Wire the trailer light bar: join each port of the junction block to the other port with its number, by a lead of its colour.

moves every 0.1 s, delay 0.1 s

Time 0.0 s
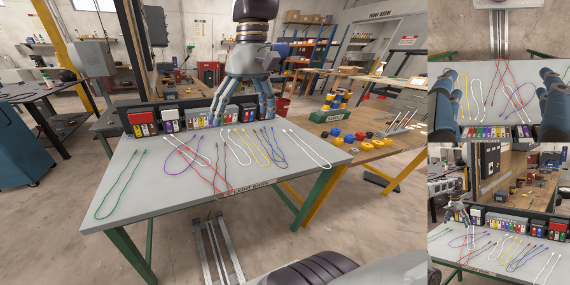C533 R515535340500600501405500469126t518426647i518574647m482574647r482426647e541474250 E483533

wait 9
R498500500
R489501501500498500500t500504500i500496500m500496500r500504500
R477502503499495499500t500507500i500493500m500493500r500507500
R464504506498492499500t500510500i500490500m500491500r500510500
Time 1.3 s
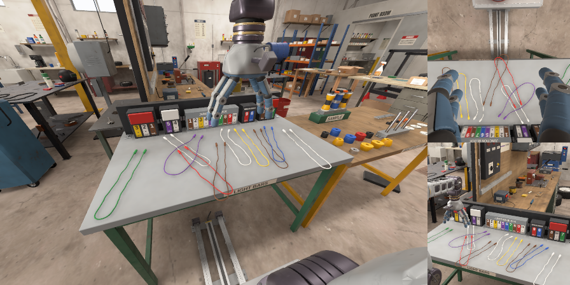C533 R511535341500600500406500466123t518430647i518569647m482569647r482431647e541473252 E483533

R454505507498490499500t500510500i500490500m500490500r500510500
R446505508498488499500t500508500i500490500m500490500r500510500
R442505508497488499500t500506500i500490500m500489500r500510500
R440506509497487499500t500505500i500489500m500489500r500511500
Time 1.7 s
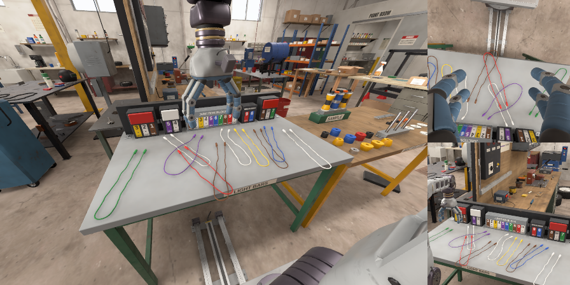C533 R490537344503600497412501452099t518442647i518557647m482557647r482443647e536473265 E483533

R440506508497487499500t500506500i500489500m500489500r500511500
R441506508498488499500t500507500i500489498m500489498r500511498
R443506508498488500500t500508499i500489493m500489493r500511493
R450505507498489500500t500508500i500489489m500489489r500511489
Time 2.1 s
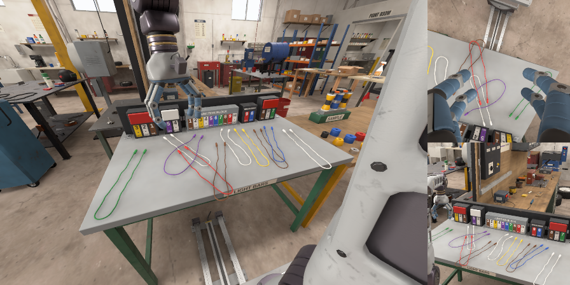C533 R466539347506600495422501437076t518450647i518542645m482542645r482458645e524475280 E483533

R457504506498491500500t500508497i500490486m500490486r500510486
R467503505498493500500t500509493i500491490m500490490r500509490
R476503504499495500500t500509490i500491495m500490495r500509495
R487501502t500509488i500490498m500490498r500510498
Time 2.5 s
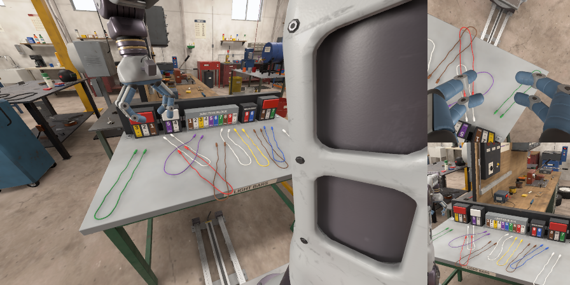C533 R452540349508599493429500429052t518462640i518530631m482529631r482470631e514478288 E483533

R495500500500499500500t500509490m500494499
Rt500509495i500495500m500495500r500505500
Rt500507498i500495500m500496500r500505500
Rt500506500m500496500
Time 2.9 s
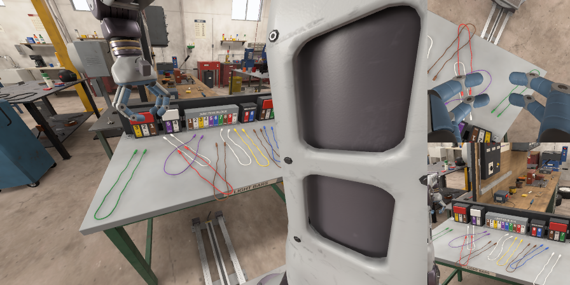C533 R450540349508599493430500429033t518473631i518522631m482522631r482478631e513478288 E483533

Rt500505500
R501499500t500504500i500499500m500499500r500501500
R501494500t500504499i500495498m500495498r500505498e500494499
R500486499t500501500i500501500m500500501r500499500e500487498
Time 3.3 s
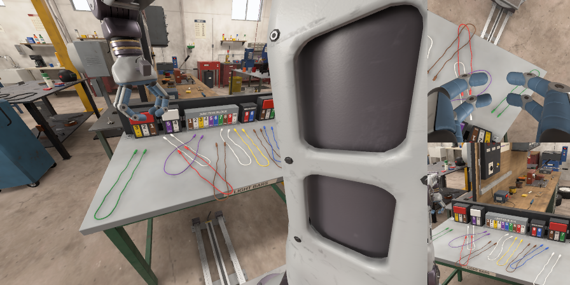C533 R451540349508599493430500429025t518478631i518519631m482519630r482481631e513478288 E483533

R500479498t500501500i500499500m500499500r500501500e499481498
R500475499t500501500i500502501m500502501r500498501e499480498
R501473500t500502500e499480498
R500475500e499480498
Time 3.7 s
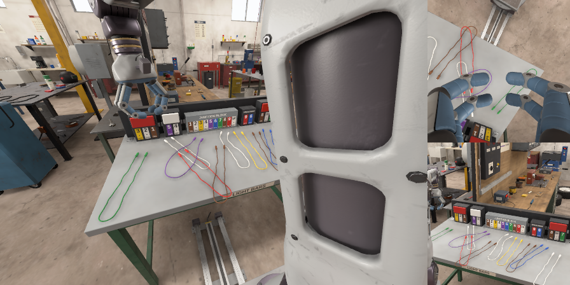C533 R450539351508599493430500429022t518480631i518518630m482518631r482482630e512480290 E483533

R500478499e499480498
R500479499e498480497
R500477499e498481498
R500477500e498482498
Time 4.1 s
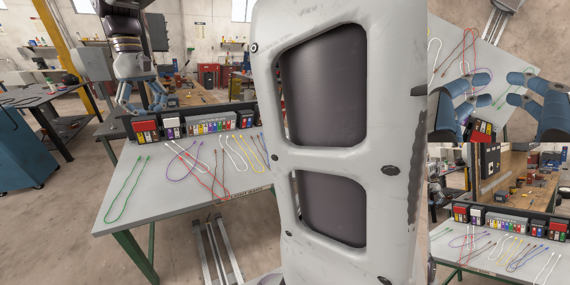C533 R449538354508599493430500429022t518481631i518519631m482519631r482481631e510480292 E483533

R500479500e498482498
R500480500e498482498
R500479500e498482498
R500478501e497483498
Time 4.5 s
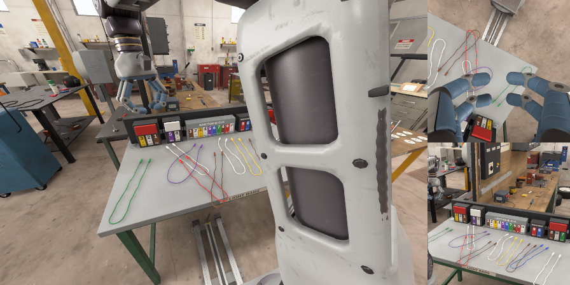C533 R448538358508599493430500429022t518481631i518519631m482519631r482481631e508482295 E483533

R500481502e497484499
R500487503e497486500
R499494503e498492500
hold
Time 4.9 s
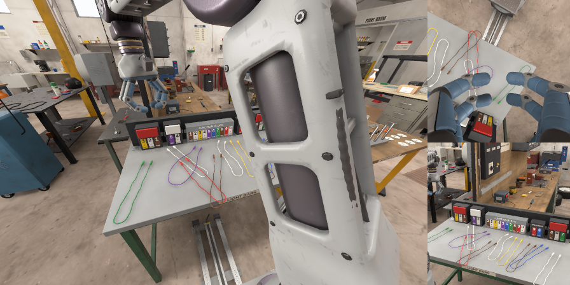C532 R446540363508599493430500429022t518481631i518519631m482519631r482481631e505484300 E483533

hold
hold
hold
hold
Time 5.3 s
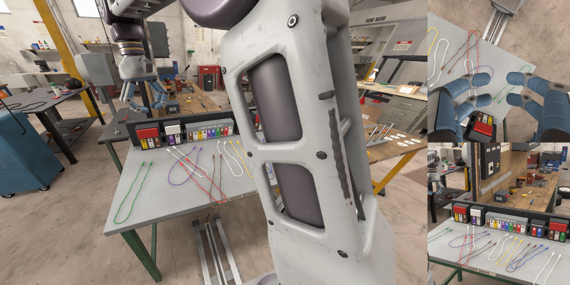C533 R446540363508599493430500429022t518481631i518519631m482519631r482481631e505484299 E483533

B502500498
B509500494
B519500486
B530500479
B540501471
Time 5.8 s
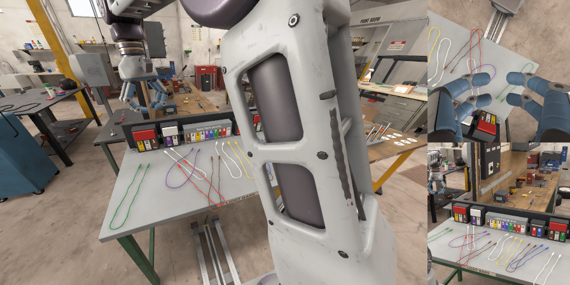C533 R446540363508599493430500429022t518481631i518519631m482519631r482481631e505484299 E483533

B549502465
B556503459
B562505455
R500500500 B566507451
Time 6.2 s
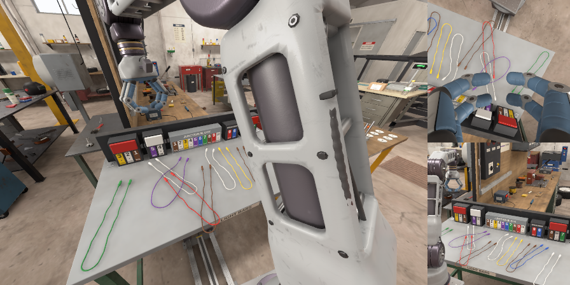C533 R446540363508599493430500429022t518481631i518519631m482519631r482481631e505484299 E483533

B569510449
B570513447
B569515447
B567517448
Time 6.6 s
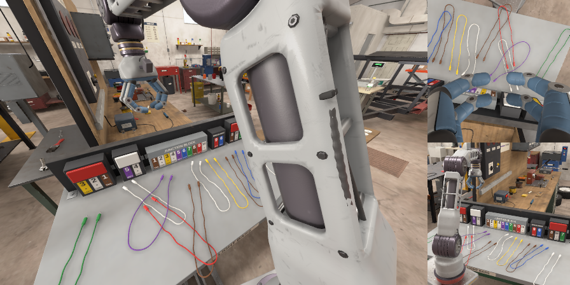C533 R446540363508599493430500429022t518481631i518519631m482519631r482481631e505484295 E483533

B563519450
B557520453
B550519457
B543518463
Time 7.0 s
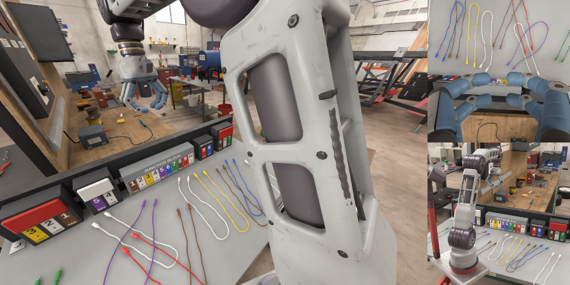C533 R446540363508599493430500429022t518481631i518519631m482519631r482481631e505484299 E483533

B536516469
B528513475
B519510482
B510506490
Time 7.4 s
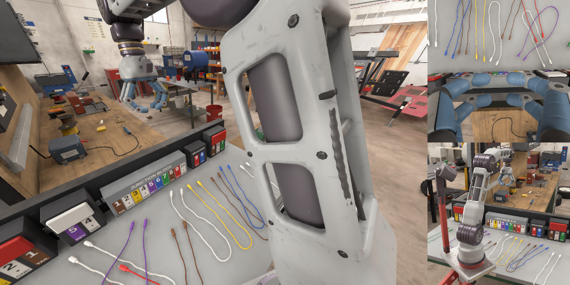C533 R446540363508599493430500429022t518481631i518519631m482519631r482481631e505484299 E483533

hold
hold
hold
hold
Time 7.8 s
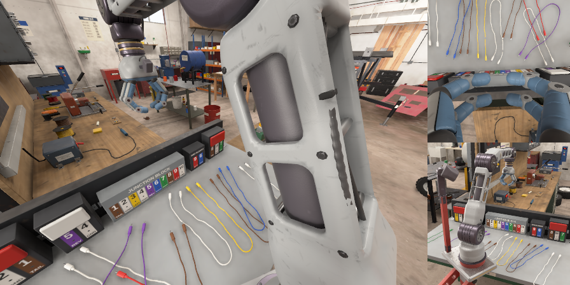C533 R446540363508599493430500429022t518481631i518519631m482519631r482481631e505484299 E483533

hold
E507505
E530519
E562541
E593561
E610573
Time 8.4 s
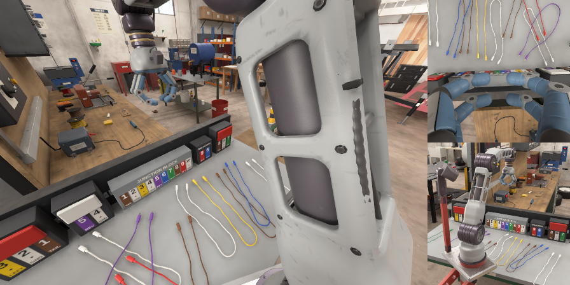C538 R464539370507599492421500439022t518481631i518519631m482519631r482481631e514483298 E490538

E606570
E580553
hold
hold
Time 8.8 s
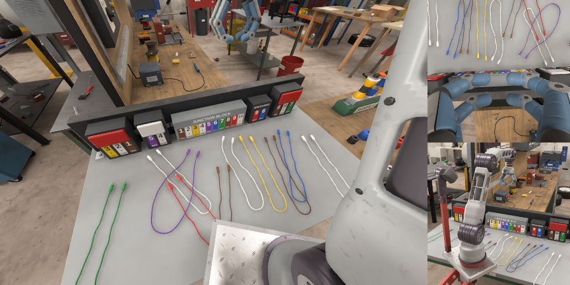C553 R521535374503599490403500475022t518481631i518519631m482519631r482481631e538478289 E514553

hold
hold
hold
hold
hold
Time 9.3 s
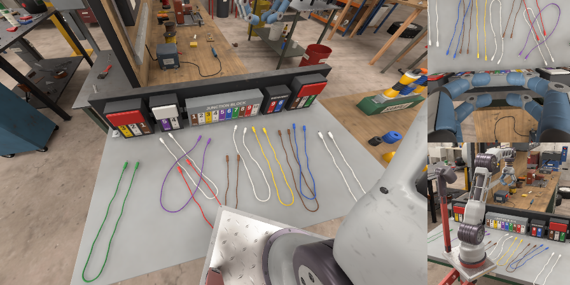C555 R527534373502599490402500479022t518481631i518519631m482519631r482481631e540478288 E516555

R497510499500502500500
R493521498501503500500
R489533497501505500500
R486540496502506500500
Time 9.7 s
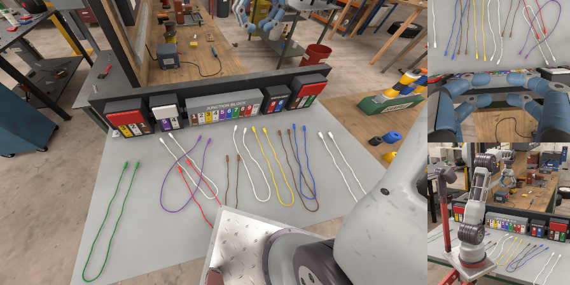C555 R524542373502600490401500483022t518481631i518519631m482519631r482481631e540478287 E516555

R484548495502508500500
R483552494502508500500
R482554495502508500500
R482554495502509500500
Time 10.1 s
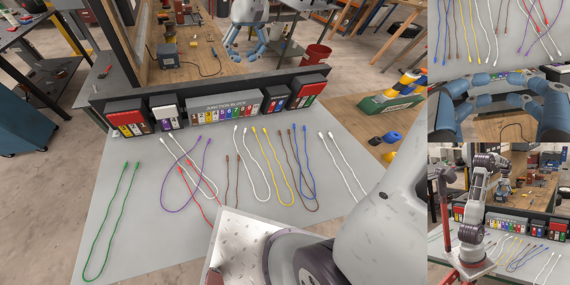C555 R517562371501600493400501494022t518481631i518519631m482519631r482481631e537478287 E516555

R482553494502509500500
R482553494502509500500
R482554495502508500500
R482554495503508500500
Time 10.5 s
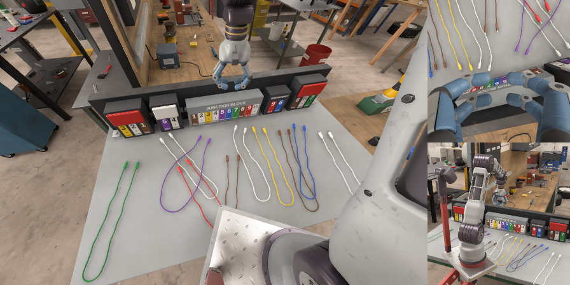C555 R511582369501600495400501505022t518481631i518519631m482519631r482481631e534480290 E516555

R483554495503508500500
R482553494502508500500
R482554495502509500500
R482554494502509500500
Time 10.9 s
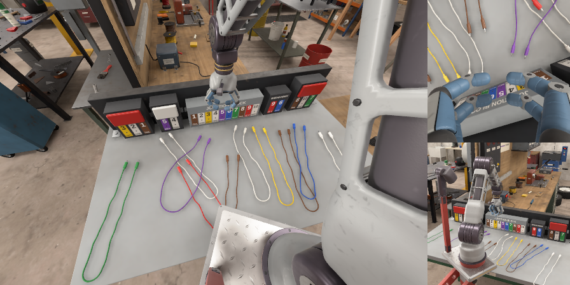C555 R502606367501600498402501518022t518481631i518519631m482519631r482481631e527486299 E516555

R483552495502508500500
R484550495502508500500
R485544496502507500500
R488537496502506500500
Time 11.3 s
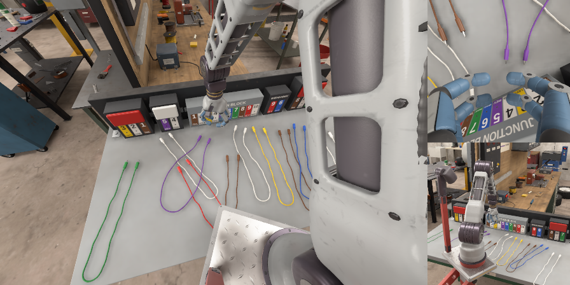C555 R496627365501600500404501529022t518481631i518519631m482519631r482481631e520495307 E516555

R491528497502504500500
R493521498501503500500
R495511499
hold
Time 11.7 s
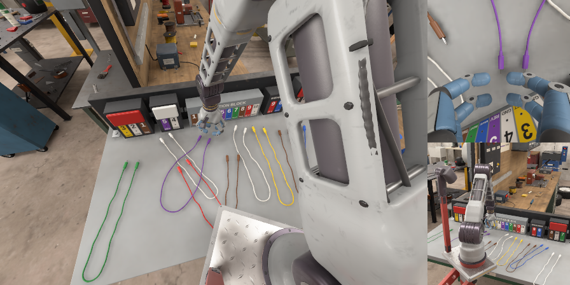C555 R493636364501600502406501534022t518481631i518519631m482519631r482481631e516500311 E516555

hold
hold
hold
R497504492
R493507484
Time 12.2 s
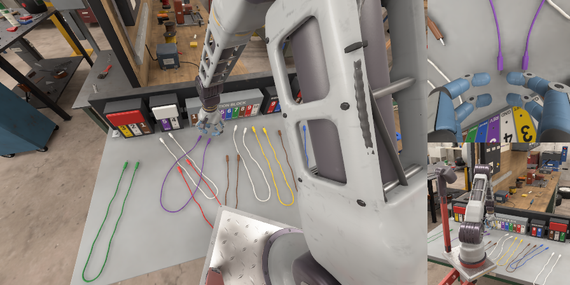C555 R492636364501600502406500534022t518481631i518519631m482519631r482481631e516500310 E516555

R490510479
R491511479
R492513482500501501500
R494515487
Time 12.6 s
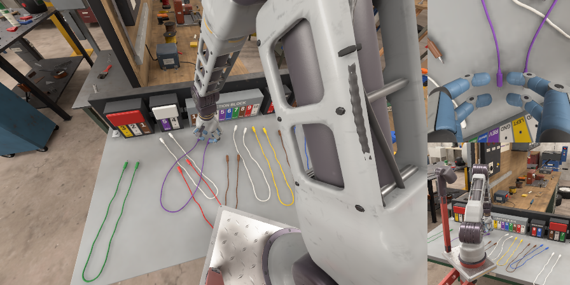C555 R489641356501600502406500534022t518481631i518519631m482519631r482481631e512500309 E516555

R497516492500500500500
R498515496
R500513498
R500512500
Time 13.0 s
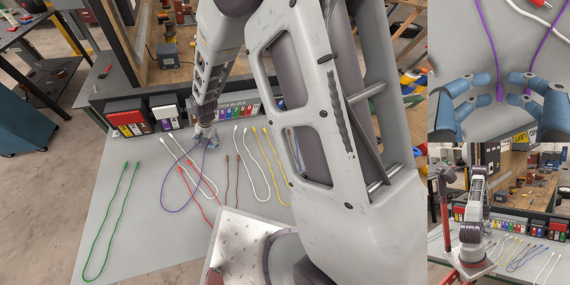C555 R488647353501600502406500534022t518481631i518519631m482519631r482481631e510503311 E516555

R500509500
R500507500
hold
hold
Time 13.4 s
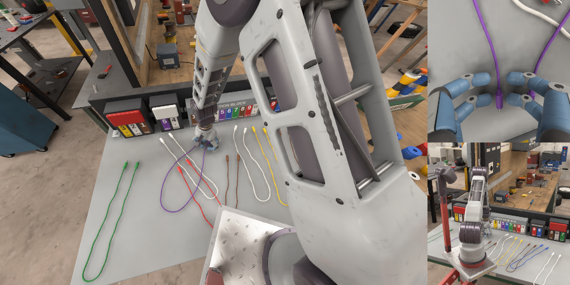C555 R488650353501600502406500534022t518481631i518519631m482519631r482481631e509505312 E516555

hold
R500502500
R499503499
R499503499
hold
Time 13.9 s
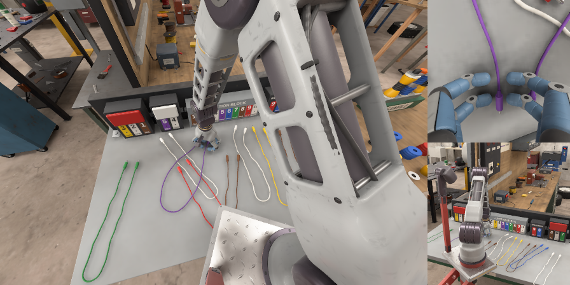C555 R487651353501600502406500534022t518481631i518519631m482519631r482481631e509505313 E516555

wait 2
Rt500504500i500497500m500496500r500503500
Rt500505500i500495500m500495500r500505500
Ri500495500m500495500r500505500
Rt500503500i500495500m500495500r500505500
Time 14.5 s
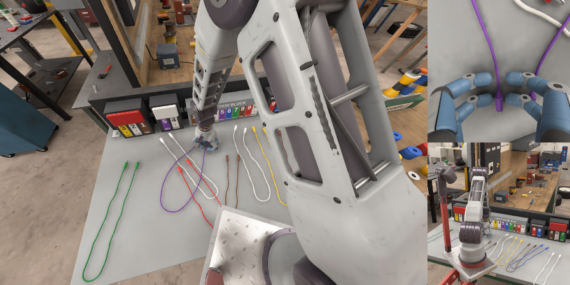C555 R487651353501600502406500534015t518485631i518516631m482515631r482484631e509506313 E516555

Rt500503500i500495500m500495500r500505500
Rt500503500i500495500m500495500r500505500
Rt500503500i500495500m500500499r500500499
Rt500504500i500495500m500500499r500499499
